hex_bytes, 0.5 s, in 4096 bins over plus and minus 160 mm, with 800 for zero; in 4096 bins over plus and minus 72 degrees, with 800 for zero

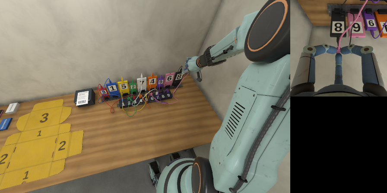R 276 495 581, -14 79 60, -94 -30 18, 10, tips 0 -14 132, 11 8 133, -10 6 131. Base. Camera 1509, 0 82 58, 100 0 0

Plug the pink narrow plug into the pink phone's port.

800800800800800800F378008008008008008008137FF7FE7EBA5F7FD
